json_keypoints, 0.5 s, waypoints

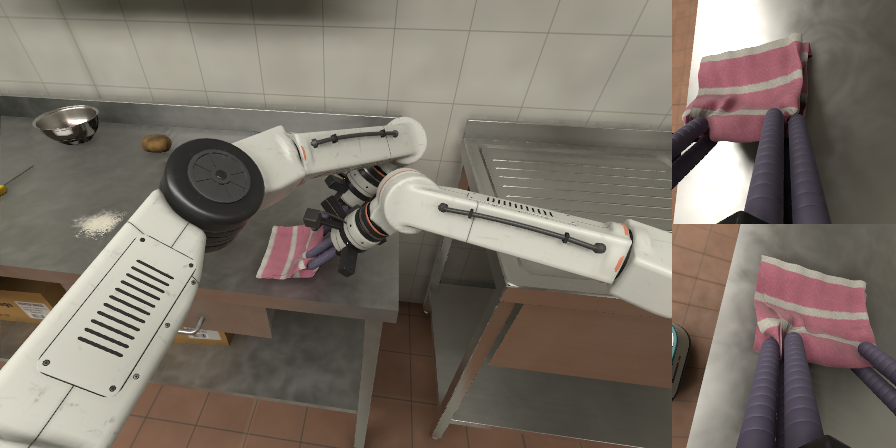R 600 118 919, 12 64 -76, 44 65 62, 8. L 696 125 918, -22 62 -76, 97 18 -13, 8. Camera 142 10 1416, 75 11 -65, 14 -99 0
{"right": {"points": [584.9, 40.3, 1009.5, 593.2, 108.3, 910.0, 605.8, 126.7, 927.6]}, "left": {"points": [722.1, 50.5, 1008.6, 710.1, 127.3, 916.1, 682.4, 122.1, 919.8]}}

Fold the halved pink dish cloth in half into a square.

{"right": {"points": [581.5, 75.9, 1083.8, 592.6, 134.8, 979.2, 603.4, 152.1, 992.9]}, "left": {"points": [718.3, 84.9, 1082.9, 704.0, 152.1, 983.7, 680.1, 147.8, 987.3]}}
